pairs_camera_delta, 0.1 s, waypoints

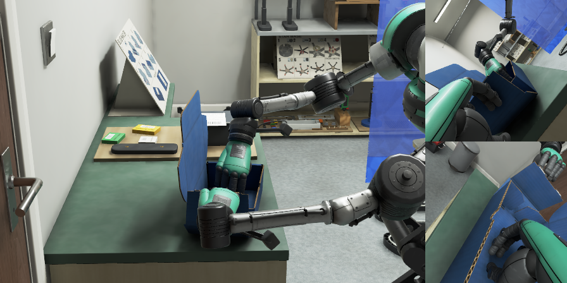R 54 140 1538, -14 93 35, -16 33 -93, 12, tips 15 36 122, 23 60 123, 6 66 125, -10 41 65, -22 40 59. L 16 170 1303, -14 55 83, -25 79 -56, 44, tips 15 -17 124, 23 -76 125, 7 -77 125, -10 -40 66, -22 -39 59. Base. Camera 682, -1 -94 -35

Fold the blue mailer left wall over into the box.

R: position x=+1 y=+14 z=+12 rotation rx=+1.3 ry=+0.2 rz=-0.6 grip=+10 thumb thumb_x=+0 thumb_y=-8 thumb_z=+2 index index_x=+1 index_y=+4 index_z=+2 middle middle_x=+0 middle_y=-1 middle_z=-1 ring ring_x=+0 ring_y=+0 ring_z=-1 little little_x=+0 little_y=+0 little_z=-1 | L: position x=+5 y=-31 z=+37 rotation rx=-0.1 ry=+0.1 rz=-0.4 grip=-1 thumb thumb_x=+0 thumb_y=+0 thumb_z=+0 index index_x=+0 index_y=+0 index_z=+0 middle middle_x=+0 middle_y=+0 middle_z=+0 ring ring_x=+0 ring_y=+0 ring_z=-1 little little_x=+1 little_y=+0 little_z=-1 | base forward=+0 left=+0 turn_left=+0.0
